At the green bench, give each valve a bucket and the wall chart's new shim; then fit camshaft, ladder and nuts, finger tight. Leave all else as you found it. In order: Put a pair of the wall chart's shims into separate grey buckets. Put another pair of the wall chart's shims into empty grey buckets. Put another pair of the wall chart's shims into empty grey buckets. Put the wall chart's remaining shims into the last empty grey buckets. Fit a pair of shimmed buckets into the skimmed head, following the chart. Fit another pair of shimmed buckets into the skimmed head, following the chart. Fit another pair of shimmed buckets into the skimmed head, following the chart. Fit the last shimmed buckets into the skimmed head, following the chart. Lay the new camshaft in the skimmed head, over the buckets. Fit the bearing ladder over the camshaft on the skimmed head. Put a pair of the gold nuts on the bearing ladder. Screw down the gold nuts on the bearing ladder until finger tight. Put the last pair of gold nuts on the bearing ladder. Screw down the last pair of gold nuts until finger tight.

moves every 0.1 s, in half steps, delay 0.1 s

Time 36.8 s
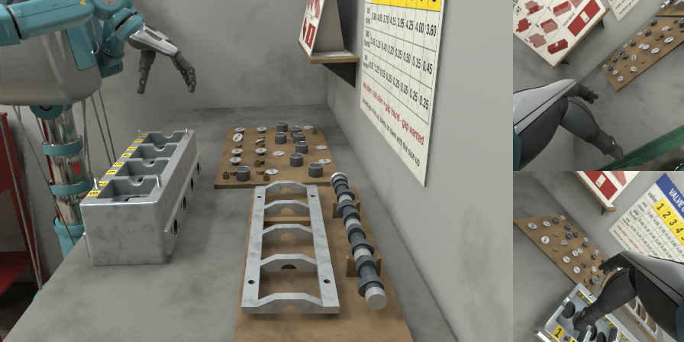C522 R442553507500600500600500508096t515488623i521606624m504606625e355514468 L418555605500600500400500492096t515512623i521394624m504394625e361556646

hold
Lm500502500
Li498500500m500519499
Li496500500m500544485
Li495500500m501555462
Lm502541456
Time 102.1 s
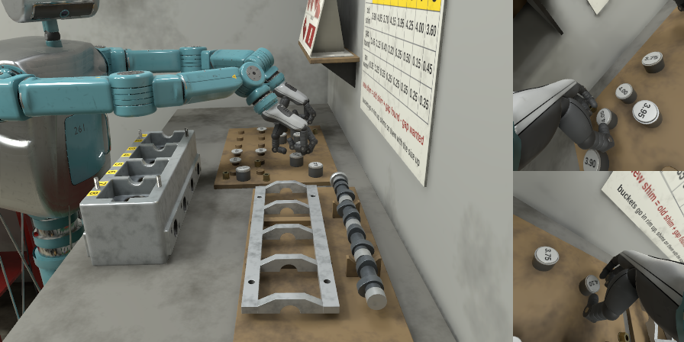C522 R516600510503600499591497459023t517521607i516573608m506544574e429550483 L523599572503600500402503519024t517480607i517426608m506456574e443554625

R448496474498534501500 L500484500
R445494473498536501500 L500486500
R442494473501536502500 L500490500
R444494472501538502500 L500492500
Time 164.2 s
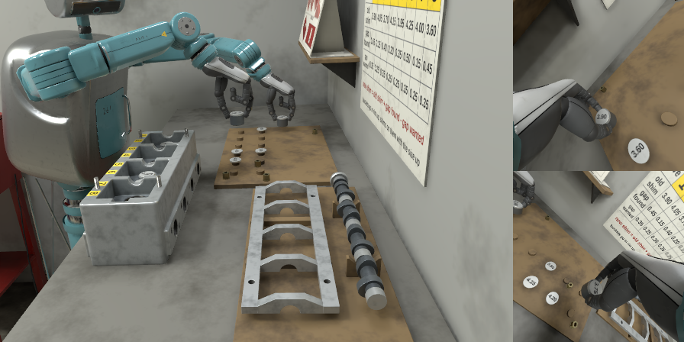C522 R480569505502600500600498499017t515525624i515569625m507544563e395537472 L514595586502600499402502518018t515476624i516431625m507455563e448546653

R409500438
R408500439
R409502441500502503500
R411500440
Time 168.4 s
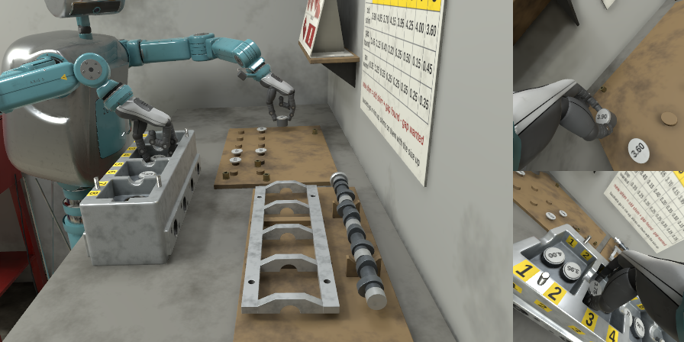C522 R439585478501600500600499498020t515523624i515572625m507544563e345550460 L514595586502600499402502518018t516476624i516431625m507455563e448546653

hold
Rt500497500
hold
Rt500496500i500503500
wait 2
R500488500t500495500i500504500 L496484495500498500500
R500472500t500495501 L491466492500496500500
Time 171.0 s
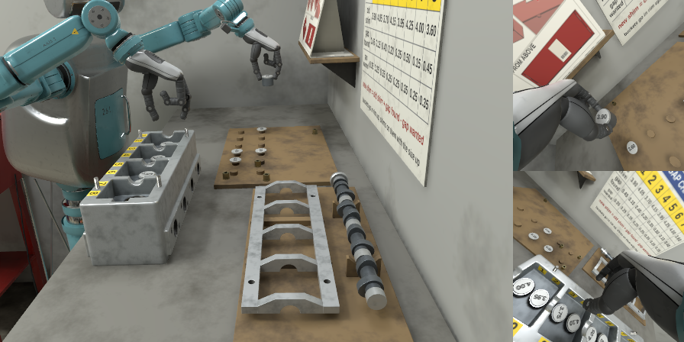C522 R448560474501600499600499498028t515517624i515576625m506544574e360544459 L503561576501600500400501505018t516476624i515431625m507455563e443527642

B494469496
B492462495
B491456494
B490451493
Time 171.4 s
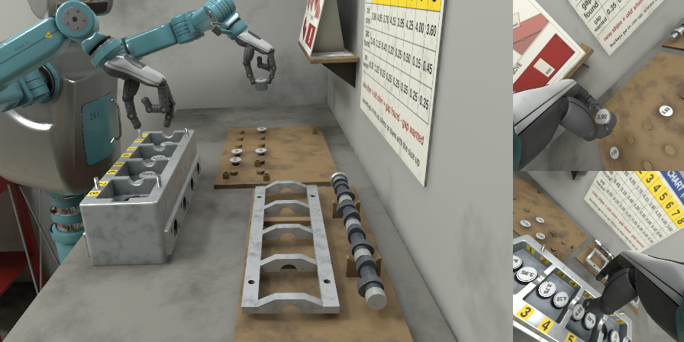C522 R441560459501600500600499496028t515517624i515576625m506544574e354543446 L497560559501600500400501506018t516476624i515431625m507455563e439527628

B488446492
B487441492
B487438492
B487436491
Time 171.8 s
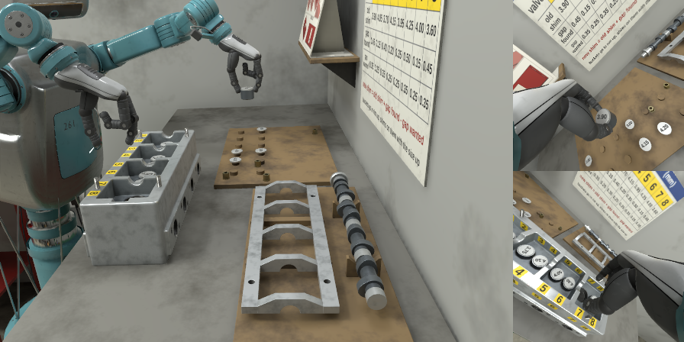C522 R428560432501600500600499494028t515517624i515576625m506544574e342543422 L487560531501600500400501509018t516476624i515431625m507455563e432527602

B486434491
B486433491
B486433491
B486434491
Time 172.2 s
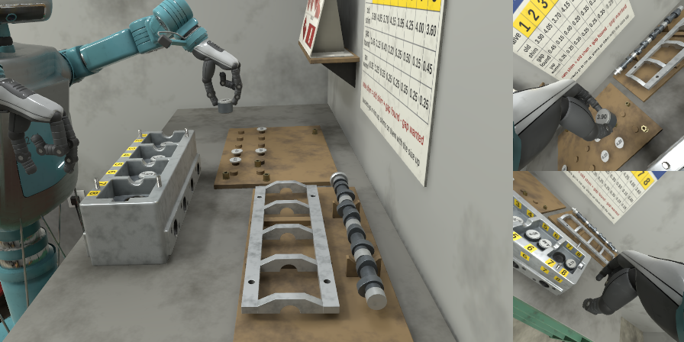C522 R413560401501600500600499491028t515517624i515576625m506544574e327543394 L475560498501600500401501511018t516476624i515431625m507455563e421527571

B486437491
B487440492
B488443492
B489447493
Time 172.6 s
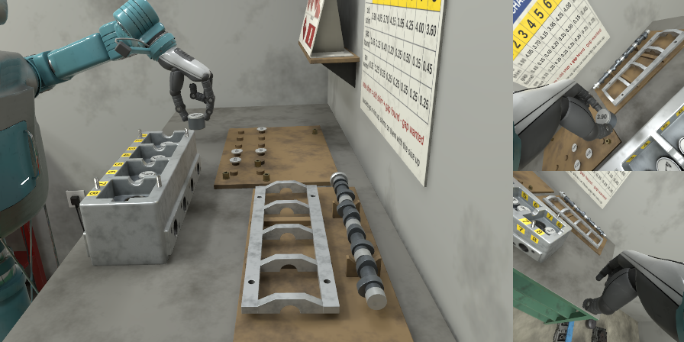C522 R398560372501600500599499488028t515517624i515576625m506544574e311543367 L462560468501600500401501514018t516476624i515431625m507455563e410527541

B490453494
B492460494
B493466495
B494473496
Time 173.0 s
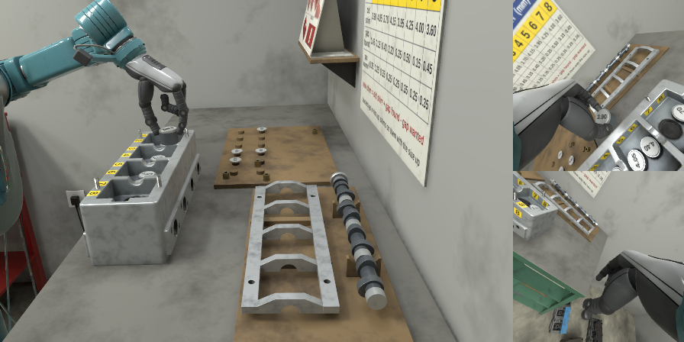C522 R386560351501600500599499486028t515517624i515576625m506544574e299543347 L452560446501600500401501516018t516476624i515431625m507455563e401527519

B496480497
B498488498
B499495500
hold
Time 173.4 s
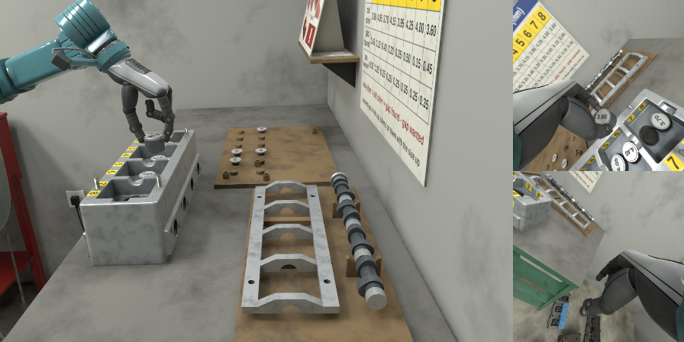C522 R382561343501600500599499486028t515517624i515576625m506544574e293543338 L449560437501600500401501517018t516476624i515431625m507455563e398527509

hold
hold
hold
hold
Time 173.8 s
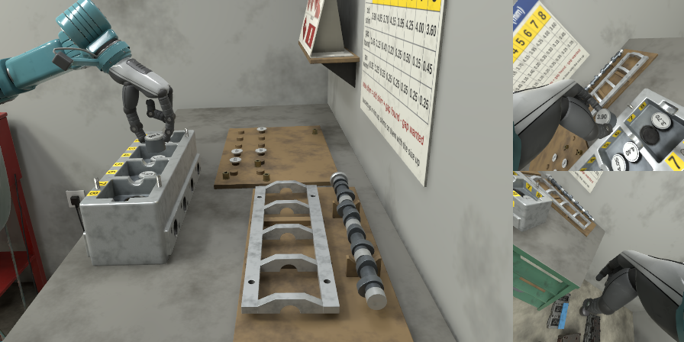C522 R382560344501600500599499486028t515517624i515576625m506544574e293543338 L449560438501600500401501517018t516476624i515431625m507455563e397527509

hold
L492508494500496500500
L481520487500494500500
L470534478500490500500
L462544472498484501500
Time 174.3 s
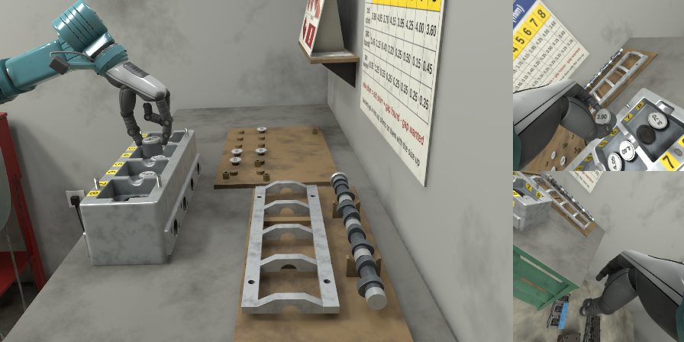C522 R382560343501600500599499486028t515517624i515576625m506544574e293543338 L447562436501600500401501514018t516476624i515431625m507455563e397528509

L461550473498484501500
L466548476498488501500
L478544484500492500500
L488538492500496500500
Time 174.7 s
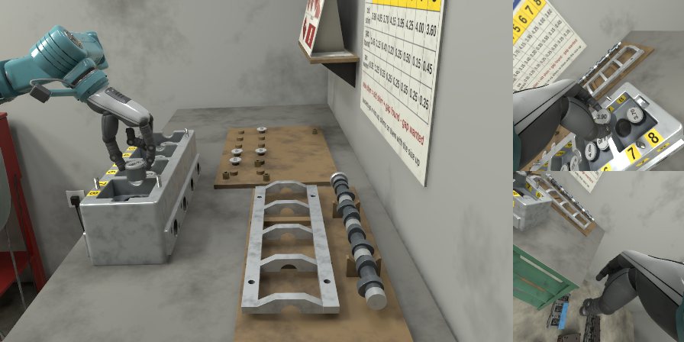C522 R382560343501600500599499486028t515517624i515576625m506544574e293543338 L439572431501600499400501504018t516476624i515431625m507455563e397532504

L496534498
L500528500
hold
L500504500
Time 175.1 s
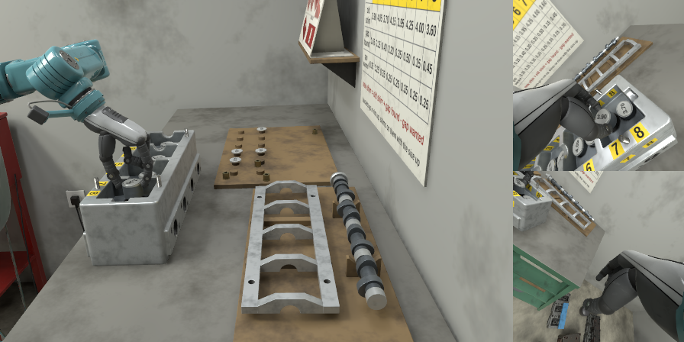C522 R382560343501600500599499486028t515517624i515576625m506544574e293543338 L438580430501600499400501502018t516476624i515431625m507455563e398536503

hold
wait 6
L500502500
L498504501
L498506501e500496503
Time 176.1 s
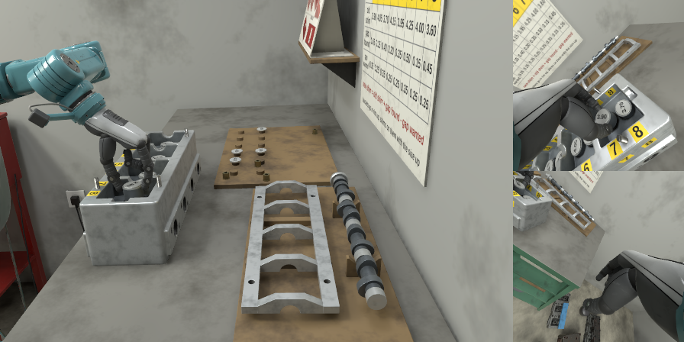C522 R382560343501600500599499486028t515517624i515576625m506544574e293543338 L438581430501600499400501502018t516476624i515431625m507455563e398537503

L500506500
L500506500
L500508500
hold
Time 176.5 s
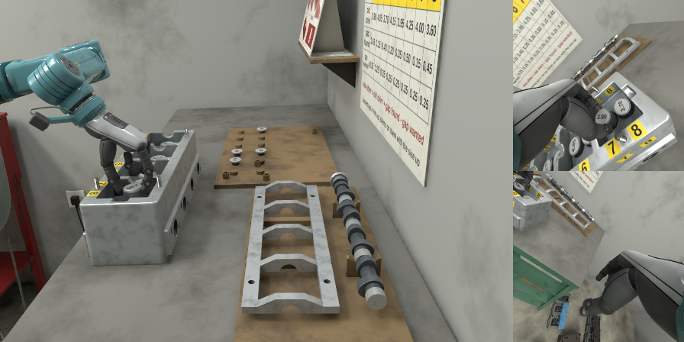C522 R382560343501600500599499486028t515517624i515576625m506544574e293543338 L438582430501600499400501502018t516476624i515431625m507455563e398536504

hold
hold
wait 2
L500504500
L500508500
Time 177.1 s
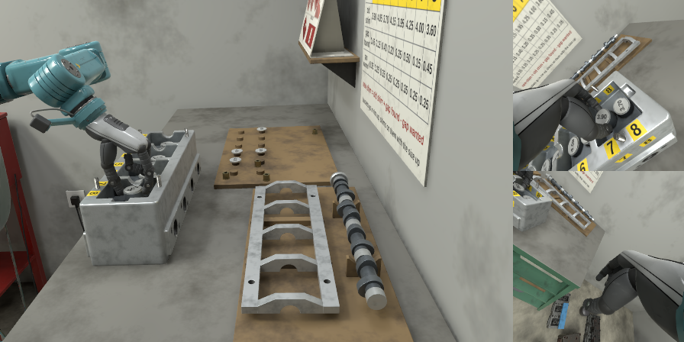C522 R382560343501600500599499486028t515517624i515576625m506544574e293543338 L438583430501600499400501502018t516476624i515431625m507455563e398537504

L500510500
L500510500t500490498i501509498
Lt500497499i500503499
Lt500501500i500499500
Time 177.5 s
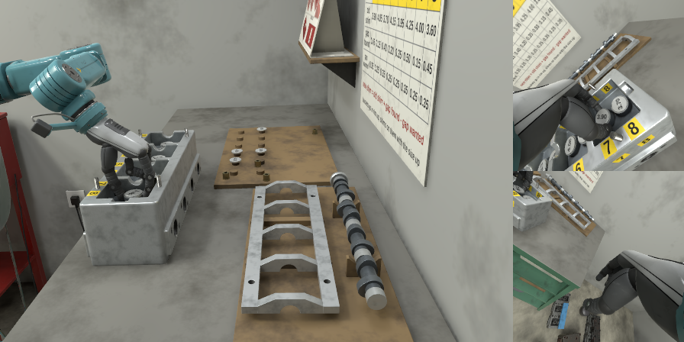C522 R382560343501600500599499486028t515517624i515576625m506544574e293543338 L438585430501600499400501502018t516476624i515431625m507455563e398538504

Lt500501500i500499500
Lt500502500i500498500
Lt500502500i500498500
Lt500503500i500498500
hold
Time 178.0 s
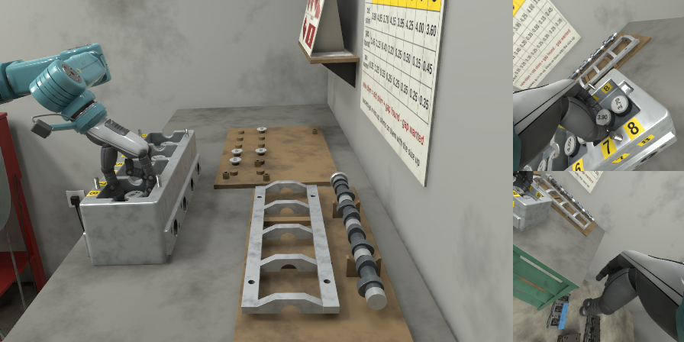C522 R382560343501600500599499486028t515517624i515576625m506544574e293543338 L438585430501600499400501502022t516478624i515428625m507455563e398538504

hold
Lt500503500
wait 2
L499484498
L500462500t500504500
L503436503499500498500
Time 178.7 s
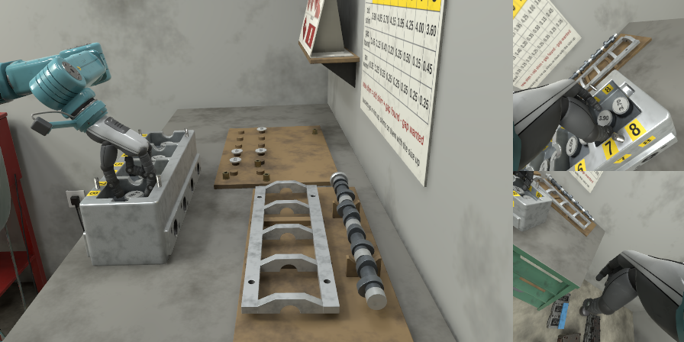C522 R382561343501600500599499486028t515517624i515576625m506544574e293543338 L438583430501600499400501502025t516481624i515427625m507455563e398538504

L511420506499500496500t500503500i500497500m500501504
L538428517500502487500t500501500m500502507
L563448527500506482500m500502508e501474526
L577472537499508477500i500499500m500500506
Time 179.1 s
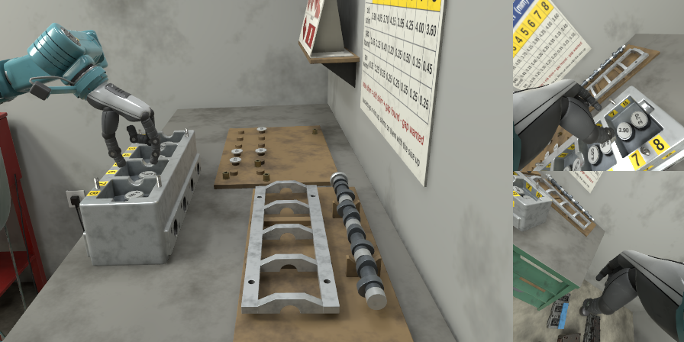C522 R382560343501600500599499486028t515517624i515576625m506544574e293543338 L443568432507600498400507504028t516483624i515425625m507457568e397531505

L575490535499508477500m500499504
L558500527498506483500m500499503
L538502517498504489500
L518500508499502493500
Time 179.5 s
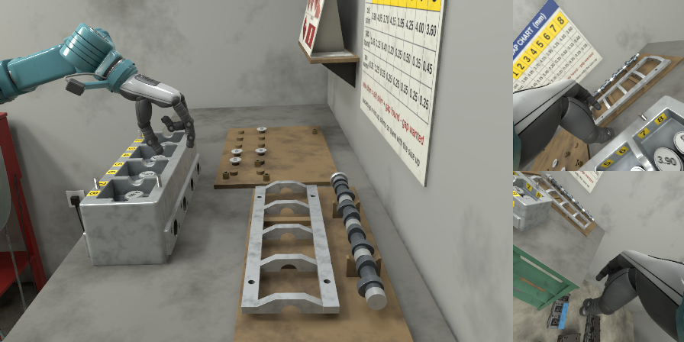C522 R382560343501600500599499486028t515517624i515576625m506544574e293544338 L458565439520598497403521509029t516483624i515424625m507456573e399531511

L505500503
hold
hold
B503500501
B513498504
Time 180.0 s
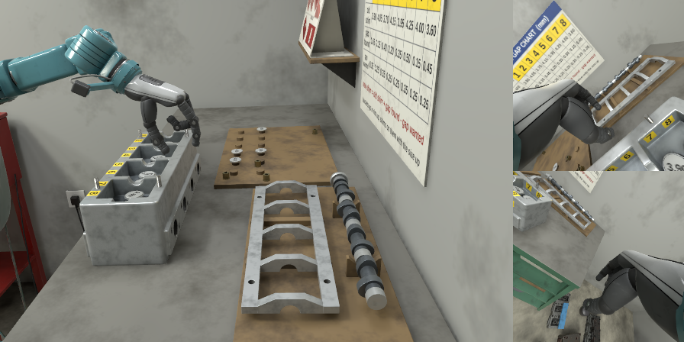C522 R382560343501600500599499486028t515517624i515576625m506544574e293544338 L459565440523597496403523509029t516483624i515424625m507456574e399531513

B526494509
B539491513
B548490516
B555489519
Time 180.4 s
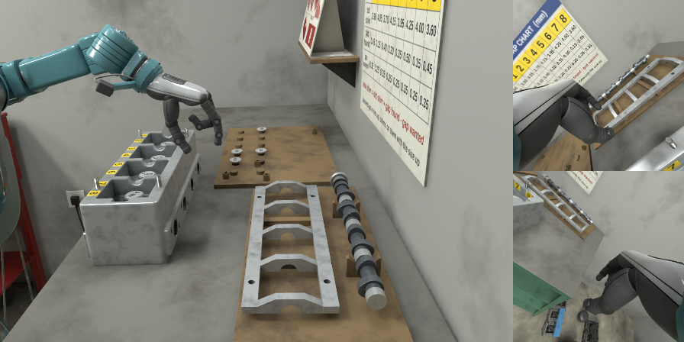C522 R398560340501600500599499489028t515517624i515576625m506544574e306544333 L472565439523597497403523506029t516483624i515424625m507456574e408531511

B558489520
B557489519
B552489518
B545490516
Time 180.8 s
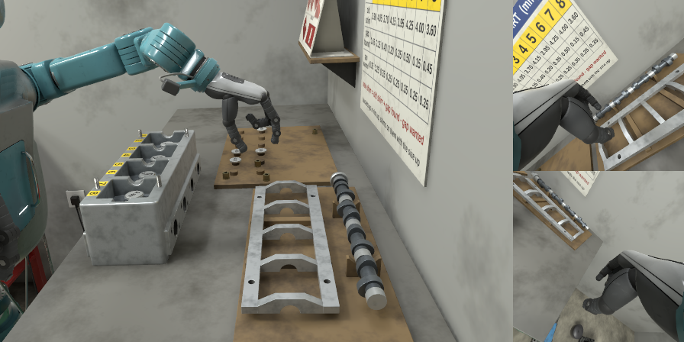C522 R430561336500600500600500495028t515517624i515576625m506544574e338544323 L498566439523597498403523500029t516483624i515424625m507456574e429531507

B536492512
B524495508
B510498504
hold
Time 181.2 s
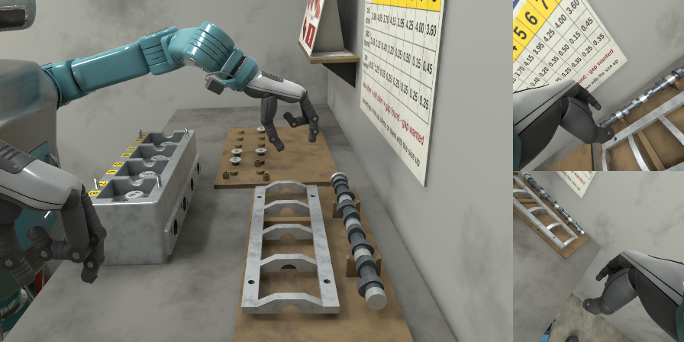C522 R448561334500600500600500498028t515517624i515576625m506544574e360544318 L513566439522597499403522497029t516483624i515424625m507456574e443531505

hold
hold
hold
hold
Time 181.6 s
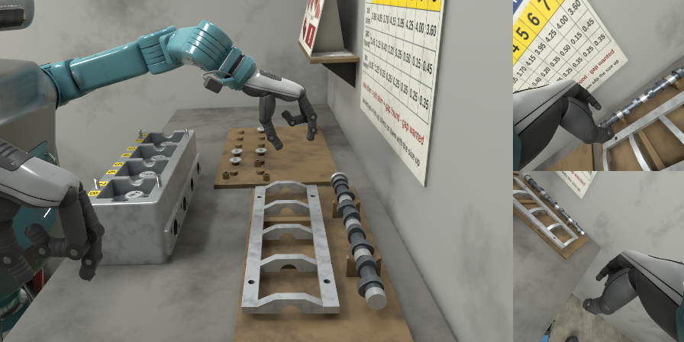C522 R447561335501600500600499498028t515517624i515576625m506544574e360544318 L512565440523597499403523497029t516483624i515424625m507456574e443531505

hold
R515504508500500497500 L503504503
R531512518500500494500 L507508505500500497500
R553520531499500493500 L511512506
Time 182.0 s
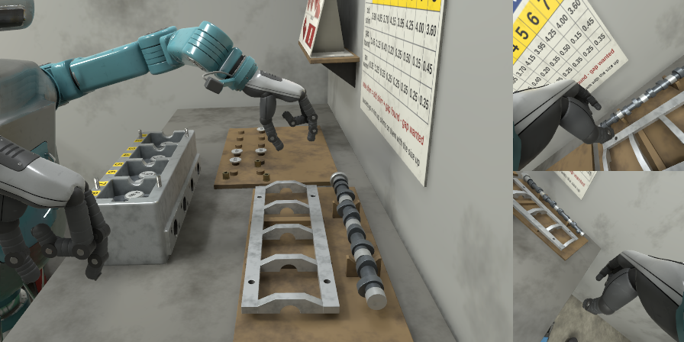C522 R449561336502600500600498498028t515517624i515576625m506544574e360543318 L512566440523597499403523497029t516483624i515424625m507456574e443531505

R572524541499500490500 L512514508500502497500
R583528547500502487500 L516518510500502494500
R587530549500502484500 L519522513499502493500
R589530550500500484500 L522526516501502492500
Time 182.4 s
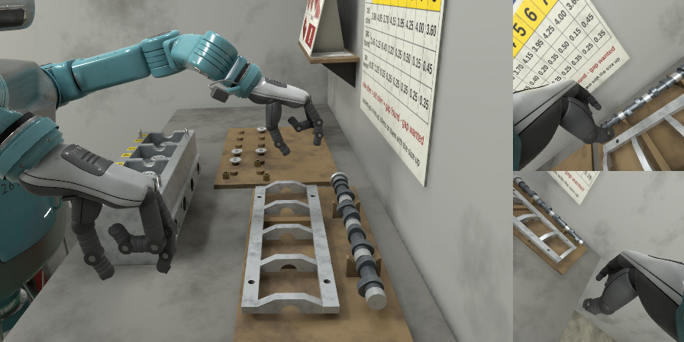C522 R465566345509600499600491498028t515517624i515576625m506544574e370543319 L515569442526596499404526498029t516483624i515424625m507456574e444533506

R589530550500500484500 L524530516501502492500
R589530550500500484500e568500526 L527532519501502492500
R589530550500500484500 L528532520501504492500
R589528550500502484500 L527532519501504492500
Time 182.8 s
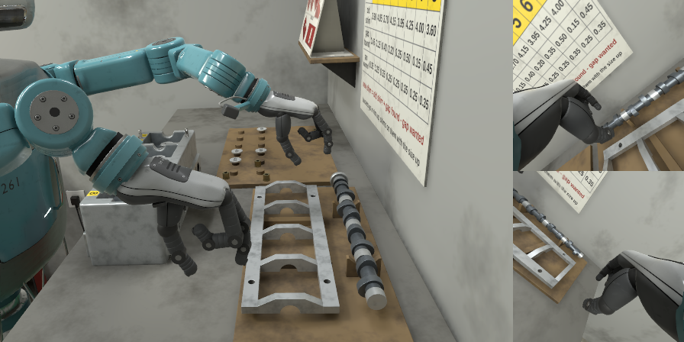C522 R485573355520598499598480498028t515517624i515576625m506544574e385544324 L521576445532595499405532500029t516483624i515424625m507456574e445537509

R589532550500502484500 L529532518501502492500
R590532549500500484500 L527532516501502492500
R589530550500500484500 L524528516501502492500
R589530550500502484500e567518556 L522524516501502492500
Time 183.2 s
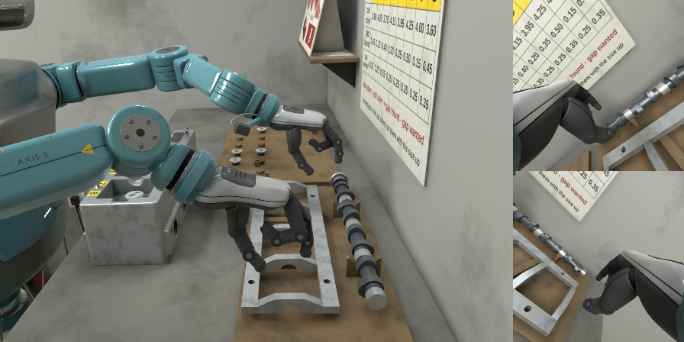C522 R504579366530595499595470498028t515517624i515576625m506544574e400547332 L527582449538593499407538502029t516483624i515424625m507456574e446542512

R589530550500502484500e564518561 L519522513499502493500e501510507
R585528546500500484500 L515520511500502494500
R575524541498500486500 L512512508
R557518530499502490500 L508510506500500497500
